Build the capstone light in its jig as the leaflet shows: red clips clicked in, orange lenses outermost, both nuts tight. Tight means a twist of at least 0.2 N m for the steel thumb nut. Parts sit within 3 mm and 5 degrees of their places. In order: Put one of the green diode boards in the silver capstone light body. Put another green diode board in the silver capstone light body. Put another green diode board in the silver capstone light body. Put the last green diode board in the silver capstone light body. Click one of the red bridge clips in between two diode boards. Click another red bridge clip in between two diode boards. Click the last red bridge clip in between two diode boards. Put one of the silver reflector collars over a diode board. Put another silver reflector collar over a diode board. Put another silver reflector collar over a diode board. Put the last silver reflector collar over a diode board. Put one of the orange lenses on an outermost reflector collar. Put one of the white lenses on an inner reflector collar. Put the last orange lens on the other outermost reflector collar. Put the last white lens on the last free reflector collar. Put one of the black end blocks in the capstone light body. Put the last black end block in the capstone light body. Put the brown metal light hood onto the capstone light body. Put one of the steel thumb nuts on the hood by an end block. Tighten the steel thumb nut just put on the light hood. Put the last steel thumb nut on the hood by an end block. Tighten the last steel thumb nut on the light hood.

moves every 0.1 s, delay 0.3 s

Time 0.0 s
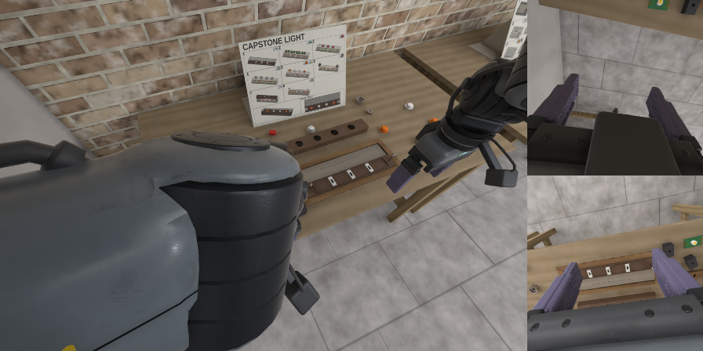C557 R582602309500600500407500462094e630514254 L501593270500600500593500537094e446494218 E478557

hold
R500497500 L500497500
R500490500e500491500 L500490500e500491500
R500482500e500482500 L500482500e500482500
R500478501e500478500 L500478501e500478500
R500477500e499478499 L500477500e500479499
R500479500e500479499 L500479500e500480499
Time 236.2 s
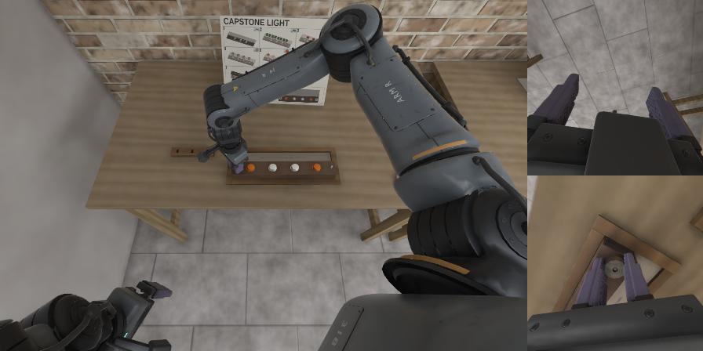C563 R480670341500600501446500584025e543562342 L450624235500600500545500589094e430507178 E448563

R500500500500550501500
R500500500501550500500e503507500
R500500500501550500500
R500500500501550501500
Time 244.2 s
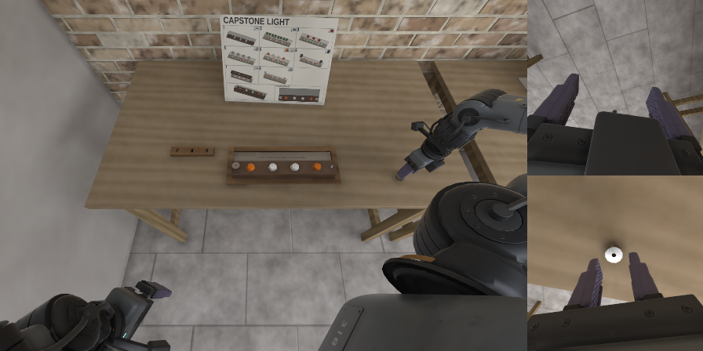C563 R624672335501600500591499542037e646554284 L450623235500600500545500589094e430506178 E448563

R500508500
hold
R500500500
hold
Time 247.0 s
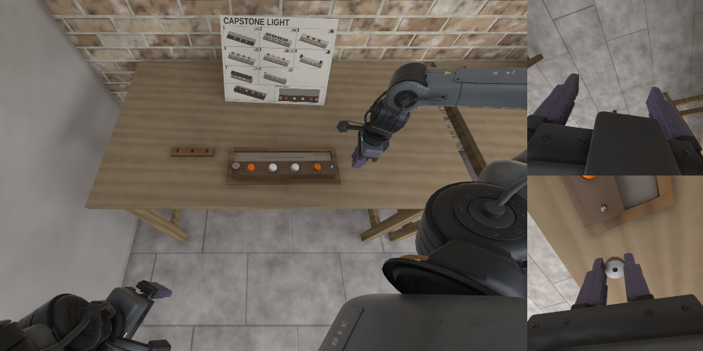C563 R573657340500600500507500600026e632556312 L450623235500600500545500589094e430507178 E448563

R490500501500495500500
hold
hold
R500504501
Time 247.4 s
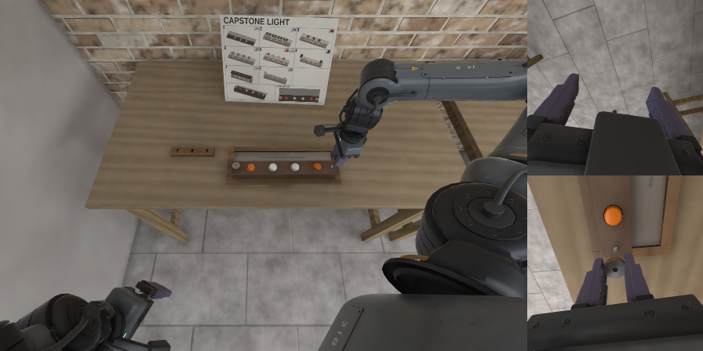C563 R562657341500600500489500599026e626560319 L450623235500600500545500589094e431506178 E448563

R499508501
R499512501
R500514500
R500513500
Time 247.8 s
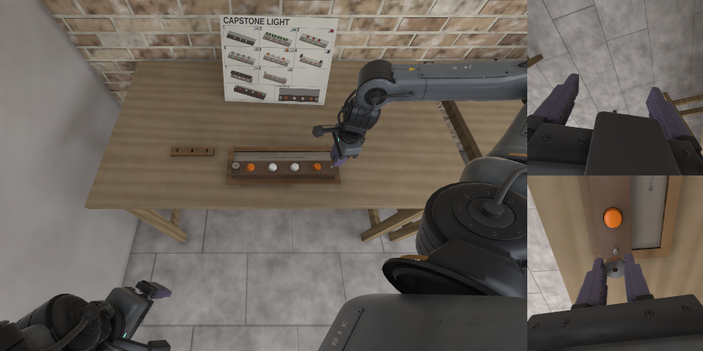C563 R562659341500600500489500599026e625561320 L450623235500600500545500589094e430506178 E448563

R500511500
R500507500
R500504500
R500504500
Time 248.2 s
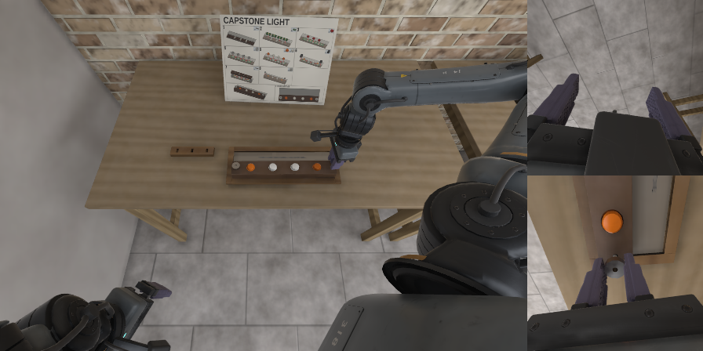C563 R562665341500600500489500599026e624562322 L450623235500600500545500589094e430506178 E448563

R500504500
hold
hold
hold
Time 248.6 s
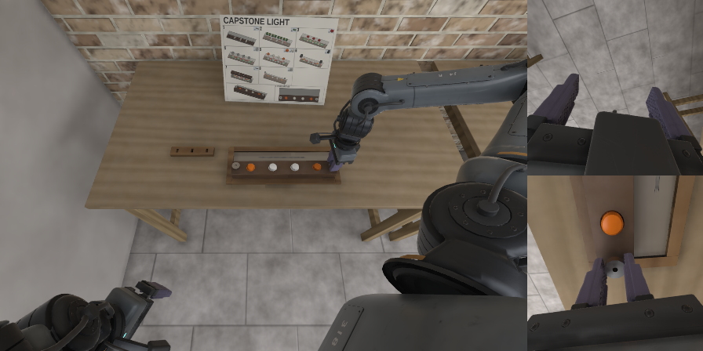C563 R562667341500600500489500599026e623562322 L450623235500600500545500589094e430506178 E448563

R500501500500501500500
R500503500500504500500
R500504500500510500500
R500503500500518500500
R500501500500531500500
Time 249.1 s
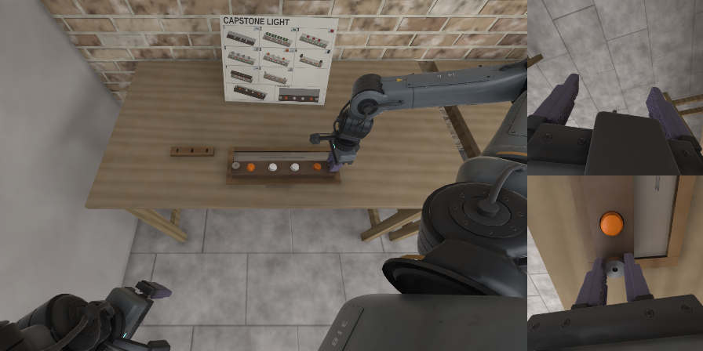C563 R562667341500600500492500600026e623562323 L450623235500600500545500589094e430506178 E448563

R500500500500544500500
R500500500500549500500
R500500500501549500500
R500500500501550500500e502503499
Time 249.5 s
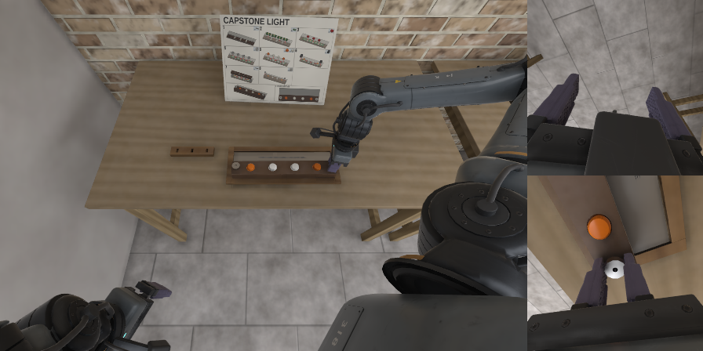C563 R562668341500600500538500593026e623562323 L450623235500600500545500589094e430506178 E448563

R500500500500551500500
R500500500500550500500
R500500500501550500500
R499500500501550500500
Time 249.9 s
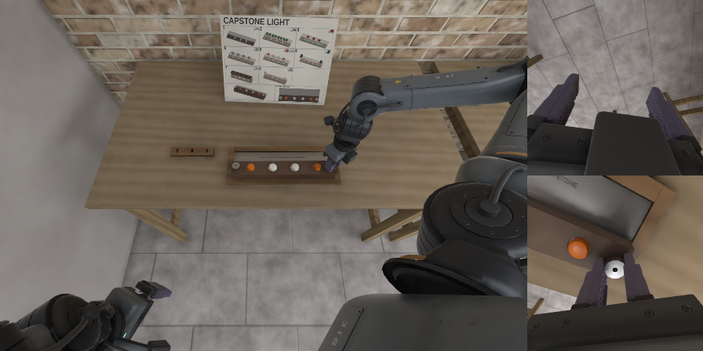C563 R562668341500600500591500540026e623563323 L450623235500600500545500589094e430506178 E448563

R499500500500550500500
R499500500500550500500
R499500500500550500500e503502499
R499500500500550501500
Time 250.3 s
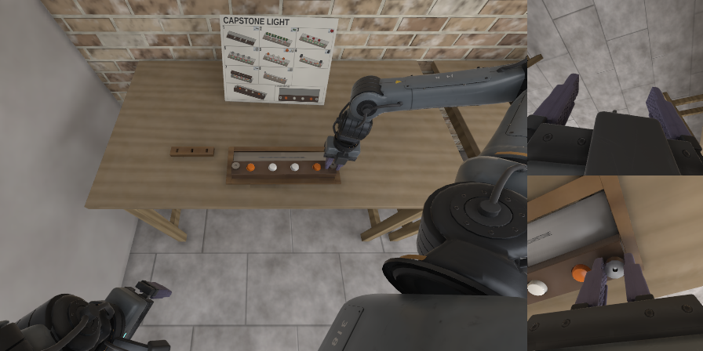C563 R562668341500600500594500465026e623563323 L450623235500600500545500589094e430506178 E448563

R499500500500550500500
R499500500500550500500
R499500500501550501500
R499500500501550501500
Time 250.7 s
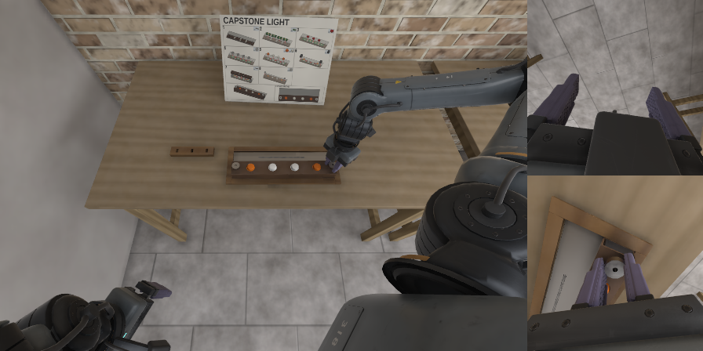C563 R562668341500600500543500410026e623564323 L450623235500600500545500589094e430506178 E448563

R499500500501550500500
R499500500500550500500e501503500
R499500501501550501500
R499500501501550501500
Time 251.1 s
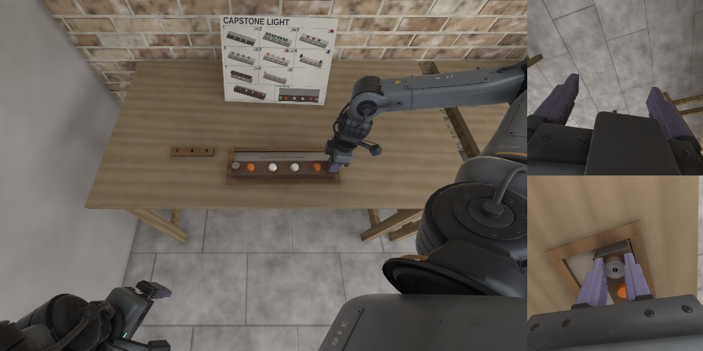C563 R562668341500600500468500405026e623563323 L450623235500600500545500589094e430506178 E448563

R499500501500550500500
R499500501500550500500
R499500501501547500500
R499500501501529500500
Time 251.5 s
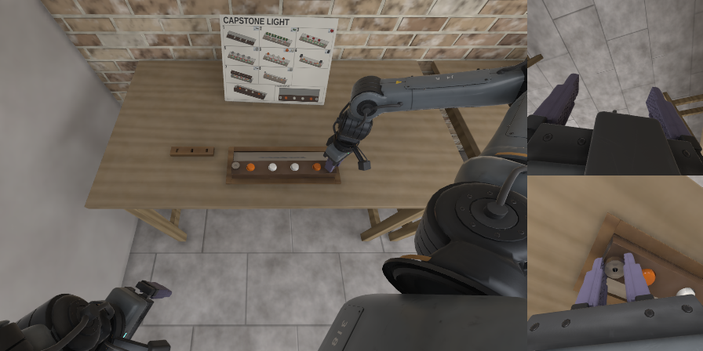C563 R562668341500600500411500454026e623564322 L450623235500600500545500589094e430506178 E448563

hold
hold
hold
R499500501500500500510
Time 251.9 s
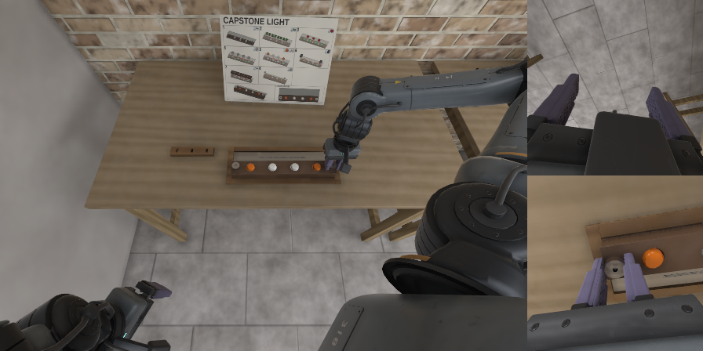C563 R562668341500600500400500498026e623564323 L450623235500600500545500589094e430506178 E448563

R499500501500500500508
R499500501501498500500
R499500501501495500500
R501500500500489500500e503503499
R501500499500482500500
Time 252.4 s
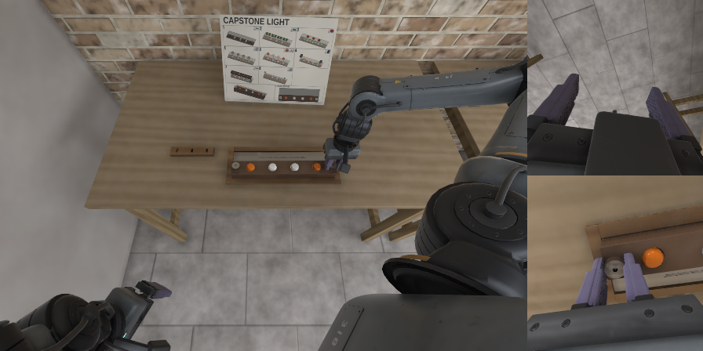C563 R562668341500600500400500498035e623564323 L450623235500600500545500589094e430506178 E448563

R500500500500468500500
R500501500500455500500
R500500500500450500500
R501500500500449500500
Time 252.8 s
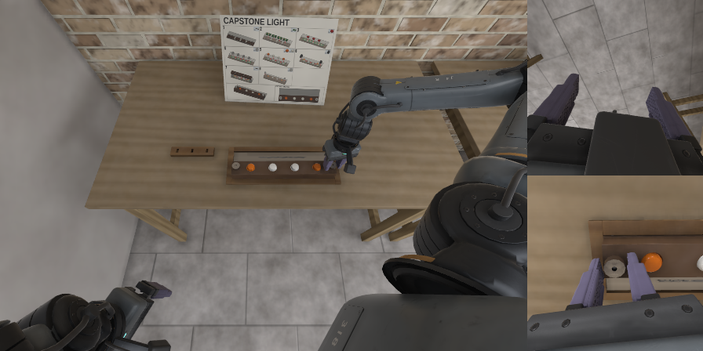C563 R562668341500600500406500467034e624564322 L450623235500600500545500589094e430507178 E448563

R500500500500449500500
R499500500500449499500
R500500499500450499500e500502501
R500500500500450500500
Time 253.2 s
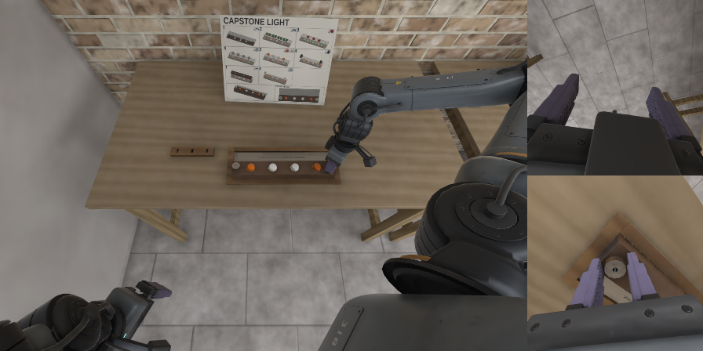C563 R562668341499600500456500410034e624563322 L450623235500600500545500589094e430507178 E448563

R500500500500449500500
R500500500500449500500
R500500500500449500500
R500500500500449500500
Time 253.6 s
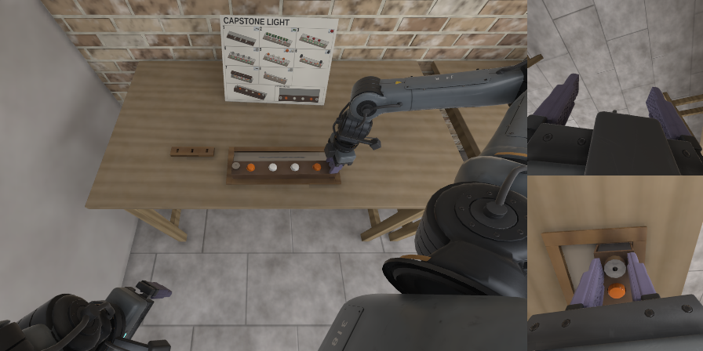C563 R562668341500600500532500405034e623564322 L450623235500600500545500589094e430507178 E448563

R500500500500449500500e501503500
R500500501500449500500
R500500501500449500500
R501500500500449499500
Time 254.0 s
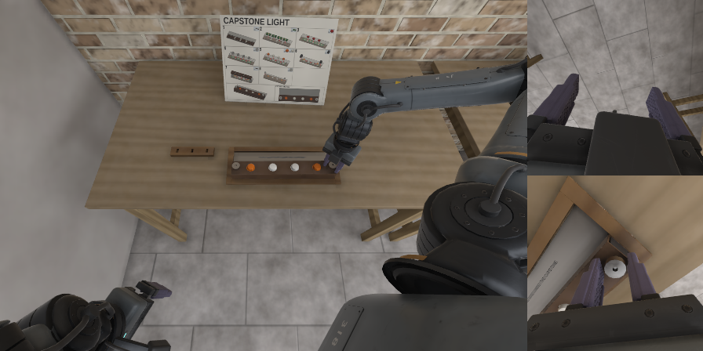C563 R562668341500600500590500456034e623563322 L450623235500600500545500589094e430507178 E448563

R500500500500450500500
R500500499500449500500
R500500500500449500500
R500500500500449500500
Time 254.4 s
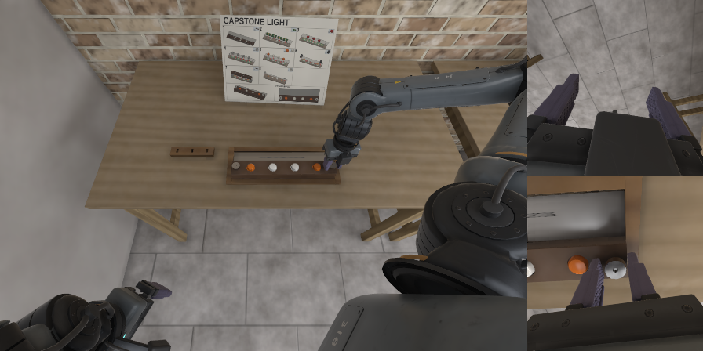C563 R562669341500600500595500532034e623563323 L450623235500600500545500589094e430507178 E448563

R499500500500449500500
R500500500500449500500e501503500
R500500500500449500500
R500500500500449500500
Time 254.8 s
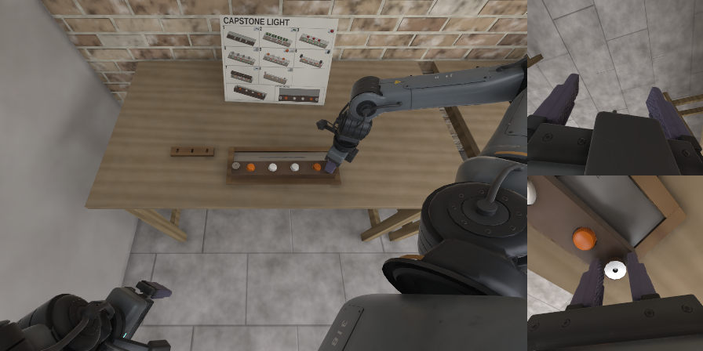C563 R562668341500600500544500590034e623562323 L450623235500600500545500589094e430507178 E448563

R501500500500449500500
R500500500500449500500
R500500500500449500500
R500500500500453500500
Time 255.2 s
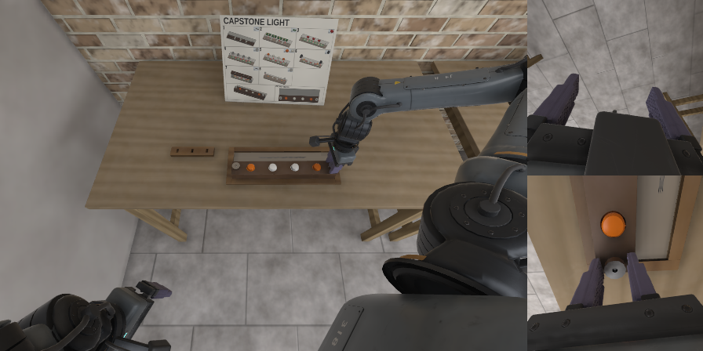C563 R562669341500600500467500595034e623563323 L450624235500600500545500589094e430507178 E448563

R500500500500471500500
hold
hold
R500500500500500500500
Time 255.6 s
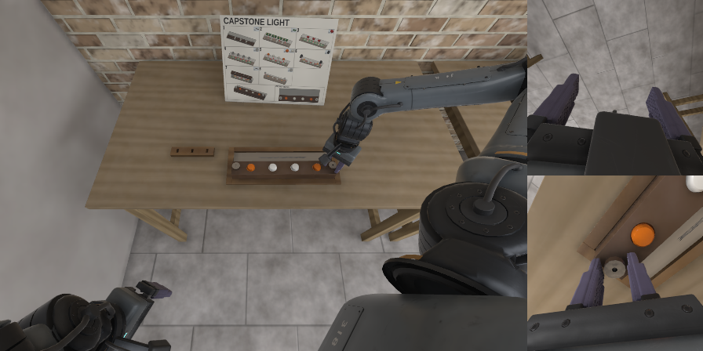C563 R562669341500600500417499556034e623562323 L450624235500600500545500589094e430507178 E448563

hold
R500500500500501500466
R500500500500502500500
R500500500500504500500
R500500500500510500500
R500500501500518500500
